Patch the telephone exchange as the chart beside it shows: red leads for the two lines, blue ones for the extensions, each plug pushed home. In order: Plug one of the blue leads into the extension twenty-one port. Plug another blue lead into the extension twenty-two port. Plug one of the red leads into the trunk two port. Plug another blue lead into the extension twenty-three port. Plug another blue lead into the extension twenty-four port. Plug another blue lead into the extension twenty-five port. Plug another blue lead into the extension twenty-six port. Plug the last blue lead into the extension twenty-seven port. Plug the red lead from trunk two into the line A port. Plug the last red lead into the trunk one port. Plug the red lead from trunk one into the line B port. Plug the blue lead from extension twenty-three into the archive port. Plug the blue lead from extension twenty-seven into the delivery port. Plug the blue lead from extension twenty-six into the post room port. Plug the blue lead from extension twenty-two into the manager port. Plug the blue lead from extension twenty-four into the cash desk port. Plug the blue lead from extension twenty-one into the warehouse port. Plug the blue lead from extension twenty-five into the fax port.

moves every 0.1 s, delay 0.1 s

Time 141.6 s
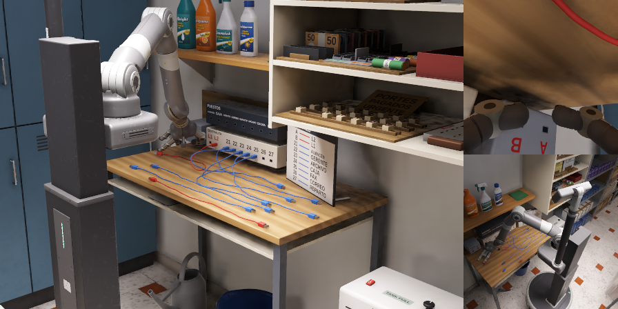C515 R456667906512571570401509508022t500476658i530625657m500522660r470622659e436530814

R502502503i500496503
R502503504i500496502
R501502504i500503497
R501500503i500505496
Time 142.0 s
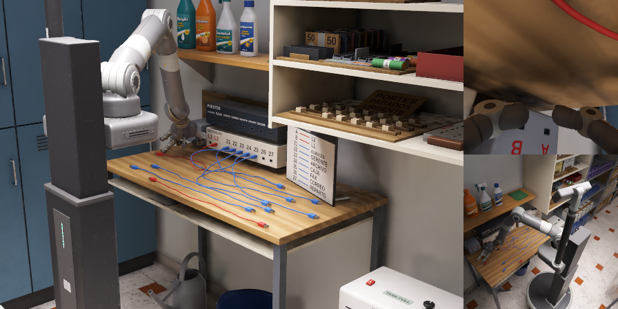C515 R456668908513570570401509509022t500476658i530615665m500522660r470622659e436532815

R501499501500500499500
Ri500504496
Ri500505496
Ri500505496
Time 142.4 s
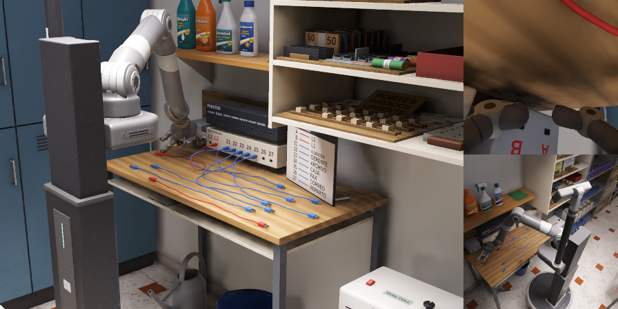C515 R456668908513570570401510508022t500476658i530619662m500522660r470622659e435532815

Ri500506494
hold
R500494500
R499484500500499500500
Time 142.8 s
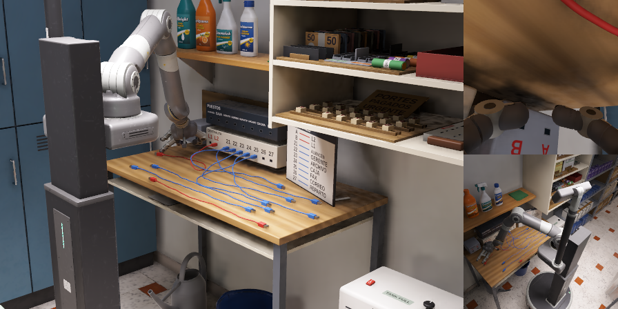C515 R457667908513570570401510509022t500476658i530624657m500522660r470622659e435531815

R496482497500495501500
R490490492501489502500e531490485
R486497490501485502500e540497484
R484500489501483502500e543502483
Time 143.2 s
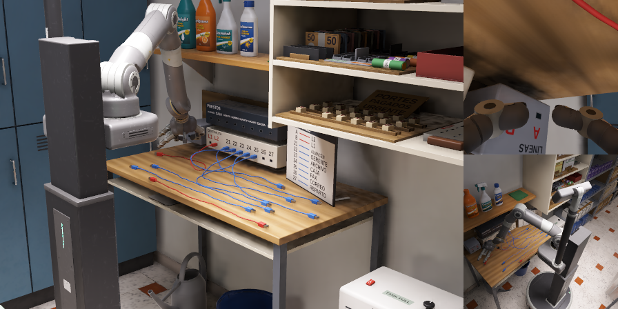C515 R453663906505570571400509498022t500476658i530624657m500522660r470622659e441527811

R483500489501482503500e544505482
R483500489501481504500
R483500489501482504500
R484501489501483503500
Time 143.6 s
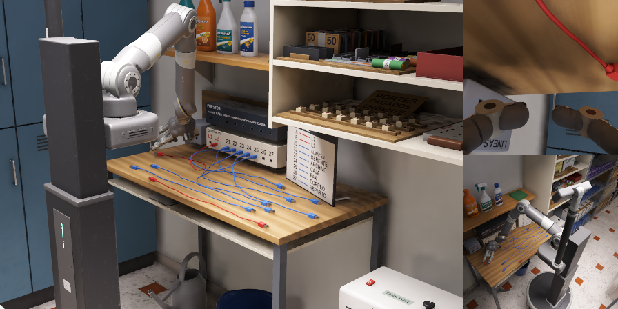C515 R445662900481569570405505469022t500476658i530624657m500522660r470622659e462529802

R485501491501484503500e545521475
R488501493500486503500e540522477
R492499495500489502500e525515485
R491500496500489502500e510508495
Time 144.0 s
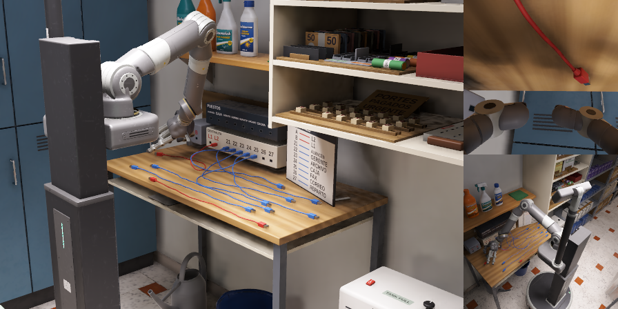C515 R439662897466568565413503450022t500476658i530624657m500522660r470622659e476536794

R490503496498487502500e491501509
R490504496496485501500
R490504498495484500500
R491505500494483498500
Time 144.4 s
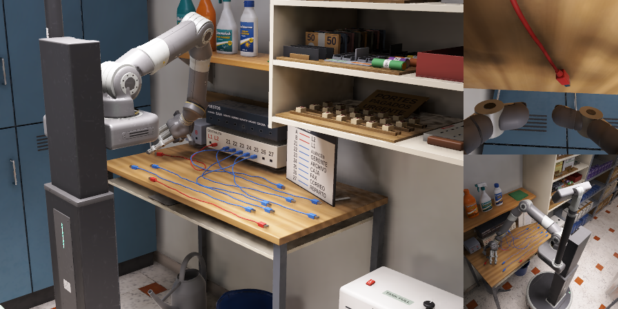C515 R435663896453569555424500435022t500476658i530624657m500522660r470622659e472536798

R492506501494483497500
R493505502494484497500
R493506502494484497500
R493505502494484496500
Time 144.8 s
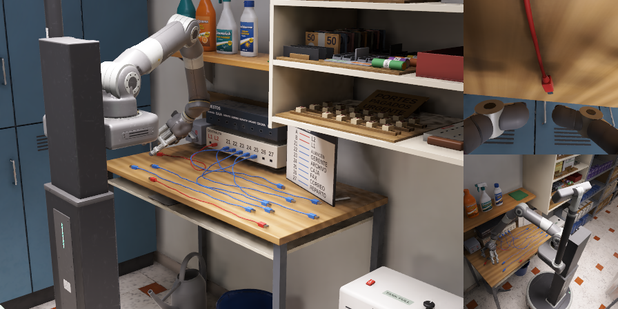C515 R431666896444576533445496416022t500476658i530624657m500522660r470622659e457539809

R493505502495485496500
R493505502496486496500
R495504502496489497500
R497502501497492498500
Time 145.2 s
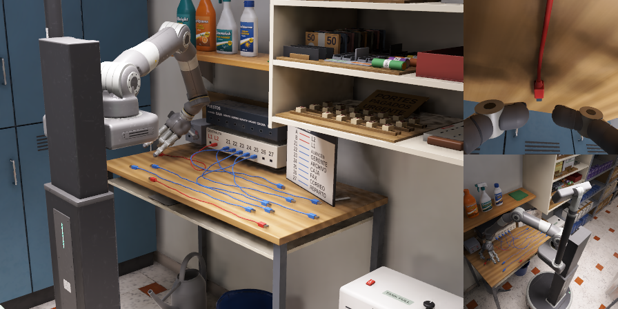C515 R428668896443581517462493408022t500476658i530624657m500522660r470622659e451544814

R498501500499496499500
R499501500
hold
hold
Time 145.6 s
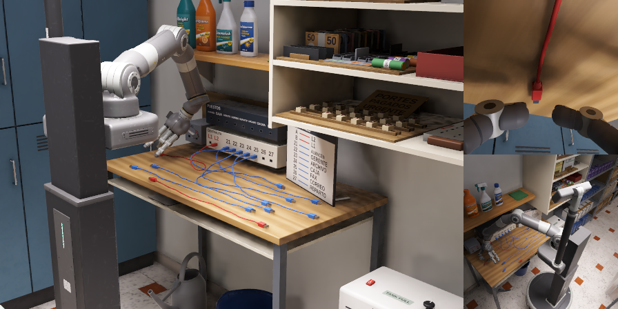C515 R428669896444582513467492406022t500476658i530624657m500522660r470622659e448547816

R494507502499502500500
R488514504497504501500
R489516504497504501500
R494514502499503501500
R498509500500502500500
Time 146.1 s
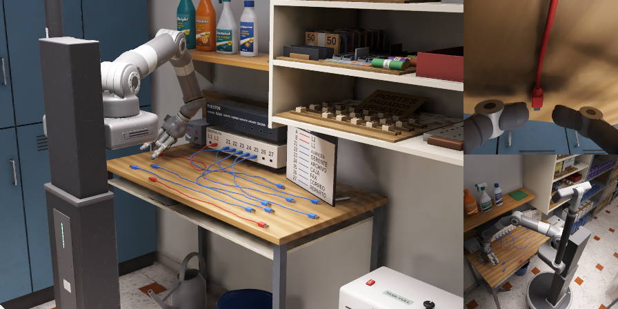C515 R424675897443581512463488408022t500476658i530624657m500522660r470622659e446552818

R499506498
R498502498500500500500
R498500497
R499498497
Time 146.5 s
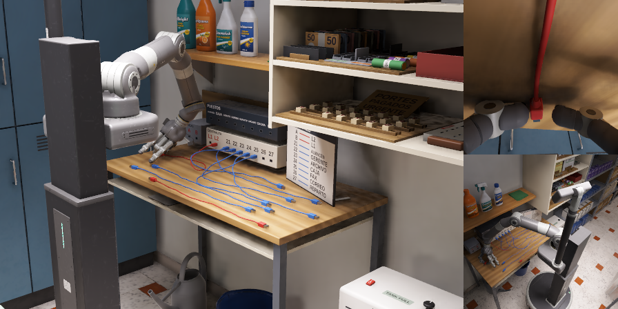C515 R423677897443581513462488408022t500476658i530624657m500522660r470622659e446553818

R499497497
R499497496
R499497496
R499497497
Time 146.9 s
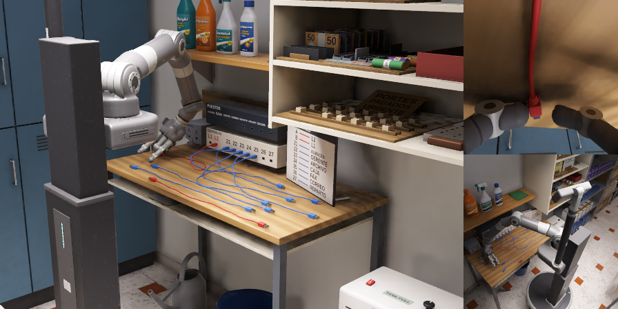C515 R423676895443581513462488408022t500476658i530624657m500522660r470622659e446550818

R499497497
R499498496
R499498496
R498499496
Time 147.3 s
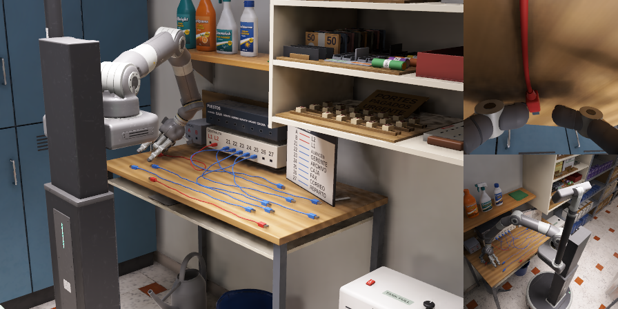C515 R422675894443581513462488408022t500476658i530624657m500522660r470622659e446548817

R498499497
R499499498
hold
hold
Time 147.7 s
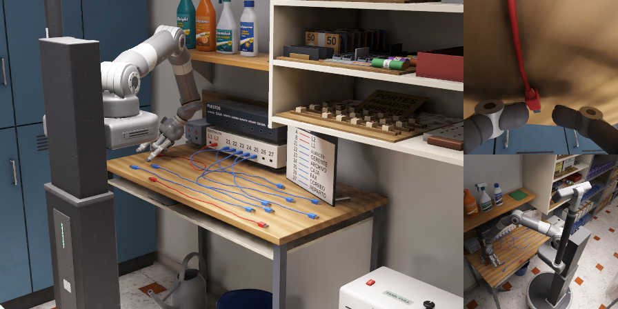C515 R421674893443581513462488408022t500476658i530624657m500522660r470622659e446547817

hold
hold
hold
R500500499
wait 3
R506494498499501499500
R512490495498502498500
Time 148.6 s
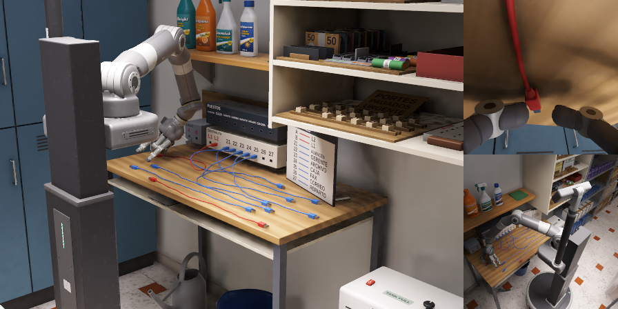C515 R422674892444582513461487409022t500476658i530624657m500522660r470622659e446546817

R513492493496505495500e498485496
R512499491494508493500e490485499
R510501491493509492500e485486501
R510502492493508492500
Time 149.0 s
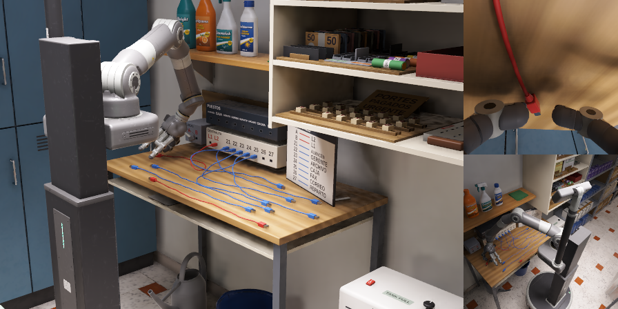C515 R428672889451587512452485414022t500476658i530624657m500522660r470622659e445541816

R509502493494506494500
R506503495495504495500
R503505498497503497500
R500507499499501499500
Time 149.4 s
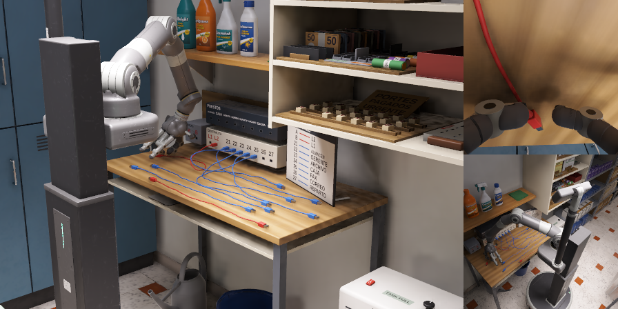C515 R431674886460591509443483420022t500476658i530624657m500522660r470622659e439538817

R500508499
R500506500
R500504500
hold
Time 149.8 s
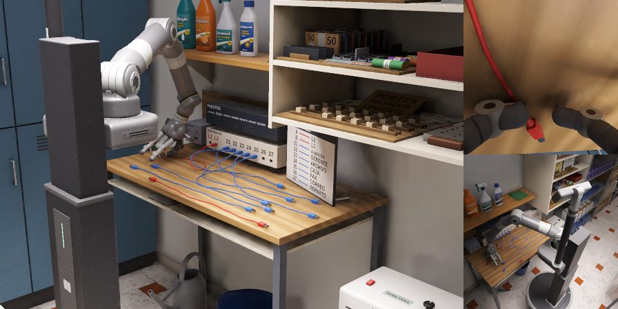C515 R431676886460591508443482420022t500476658i530624657m500522660r470622659e439540817

R499501498
R499501497
R499501496
R499501496
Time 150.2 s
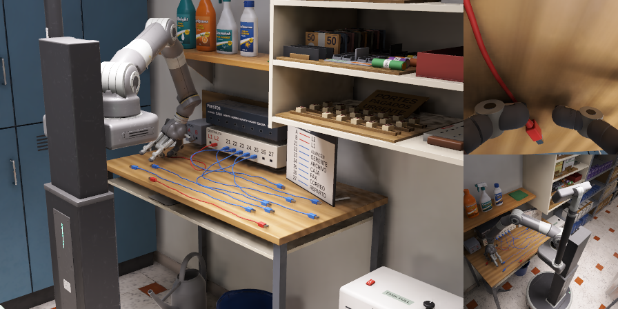C515 R431676886460591509443483420022t500476658i530624657m500522660r470622659e439539817

R498501496
R498501496
hold
hold
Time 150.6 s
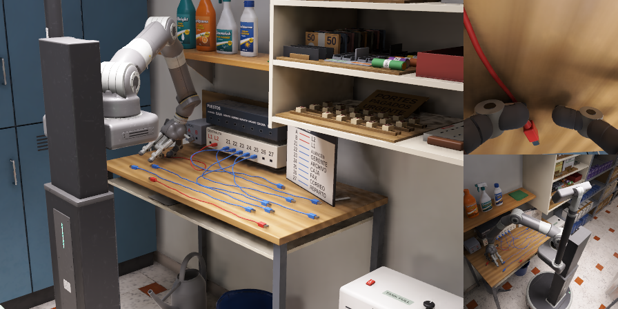C515 R431676884460591509443483420022t500476658i530624657m500522660r470622659e439538817

hold
R496501496
R492501492
R490501491
R489501491t500501501
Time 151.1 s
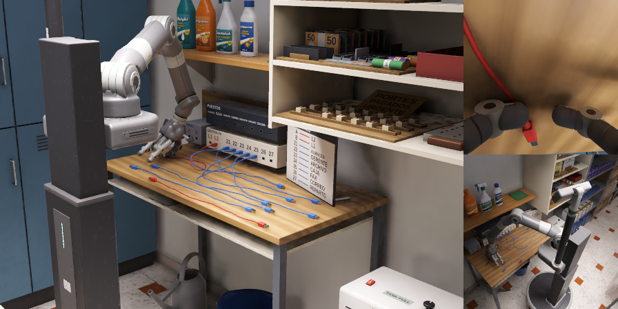C515 R429676883460591509443483420022t500476658i530624657m500522660r470622659e438537816

R490501492
R490501491
R490501491
R491499492
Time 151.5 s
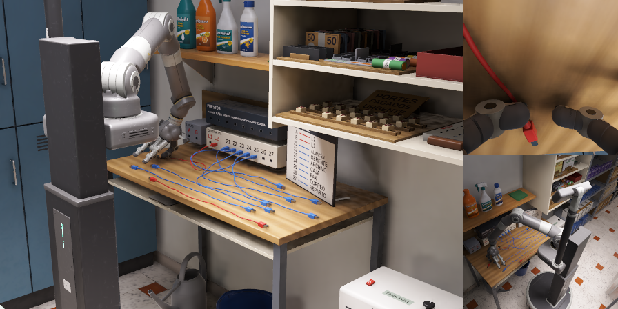C515 R425676879460591509443483420022t500477658i530624657m500522660r470622659e436534816

R494490496
R498480500500501501500
R500481504504504505500
R500490507507507510500t500499499
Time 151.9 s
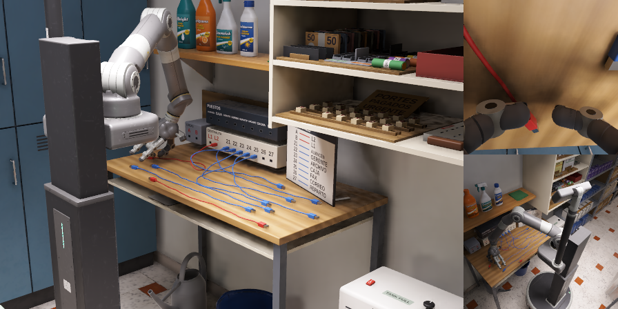C515 R422671878459591510442483420021t500477658i530624657m500522660r470622659e437529813

R501496509509508512500
R501498510511509512500
R500499510512509512500e549514483
R500499509512509512500
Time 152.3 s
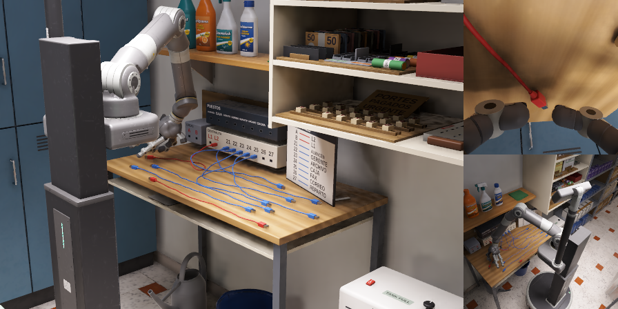C515 R422669882447580528435483426022t500476658i530624657m500522660r470622659e455532808

R501499509511508511500
R500499508510508510500
R499499507508506508500
R500499504506504505500
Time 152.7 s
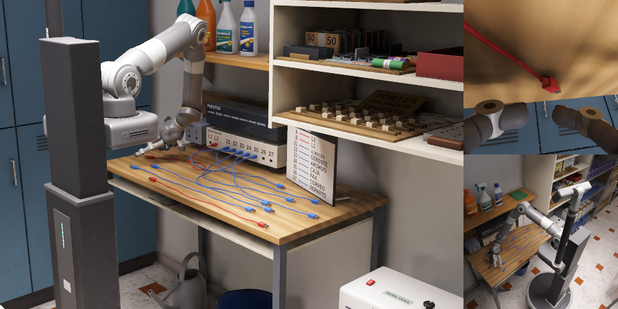C515 R422668886441568544429484431022t500476658i530624657m500522660r470622659e468538802

R500499502504502503500
hold
hold
hold
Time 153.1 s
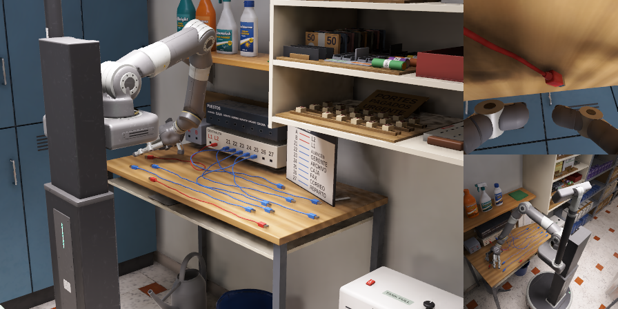C515 R421668887440562550428484433022t500476658i530624657m500522660r470622659e473542799

R501490496
R502481489499498499500
R504484473498495498500
R506493459498492497500
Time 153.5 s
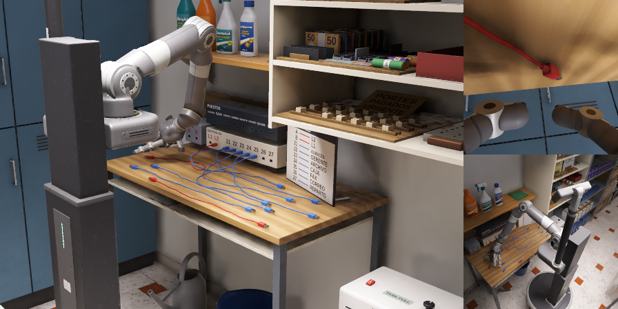C515 R422663884439563548429484431022t500476658i530624657m500522660r470622659e473535796

R507500451497491496500
R508504449497491496500
R506508452497492497500e506491488
R506511457498493497500
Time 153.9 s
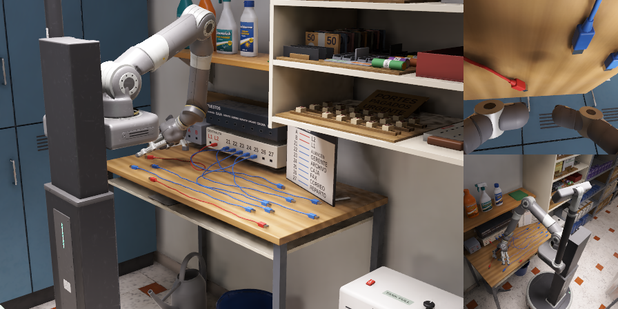C515 R425663865438568540436486425022t500476658i530624657m500522660r470622659e474529792

R504512468
R502511479499498500500
R501507490
R501503497
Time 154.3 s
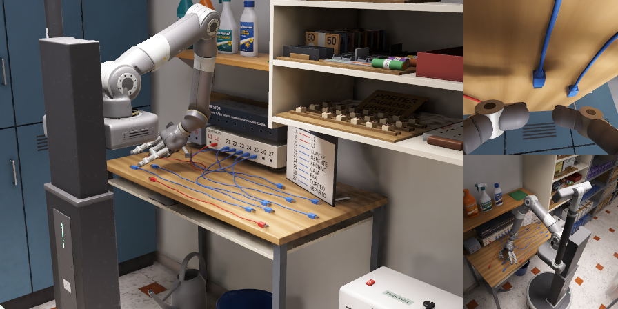C515 R427668850437570535441486421022t500476658i530624657m500522660r470622659e478529788

hold
hold
R499505501500497500500
R498510502500494500500
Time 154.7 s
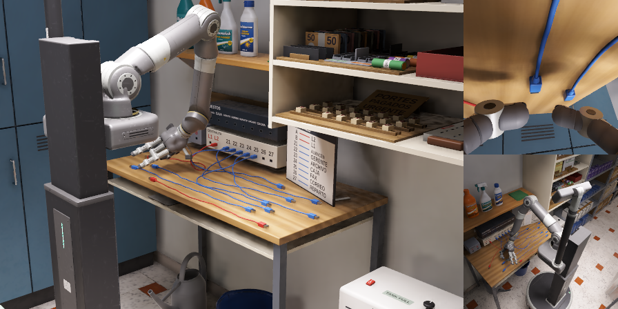C515 R427669850437570534441486420022t500476658i530624657m500522660r470622659e478530789

R498514502500494500500
R498516501500496499500
R499514500500498500500
R500511500
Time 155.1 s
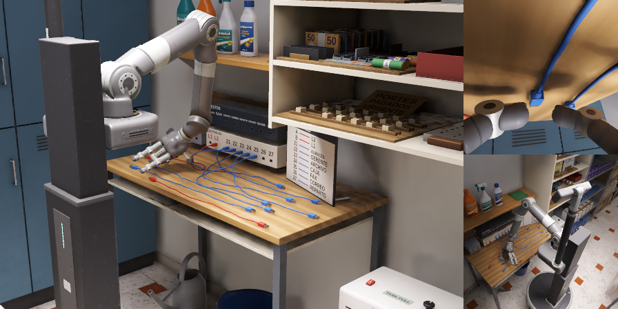C515 R426674850435570529447486416022t500476658i530624657m500522660r470622659e477534792

R500506500
hold
Rt500500501
Rt500504501m500496500r500503497
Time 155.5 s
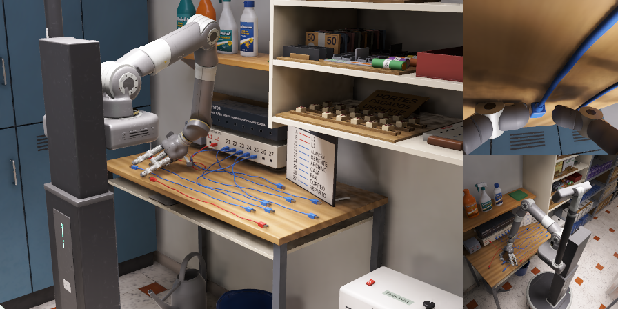C515 R426677850434570529448486416022t500476657i530624657m500522660r470622659e477537793

Rm500495500
Rt500504501m500495500
Rt500504500m500495500
Rm500495500
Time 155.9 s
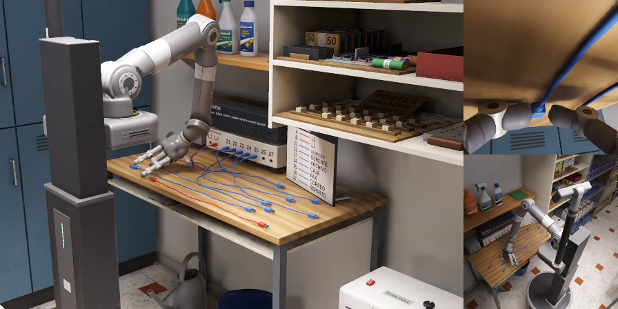C515 R426677850435570529448486416014t500480658i530624657m500517660r470621660e477537793

Rt500503500m500495500
Rt500504500m500495500
Rt500502498i500499501m500495497r500502498
Ri500498502r500501499
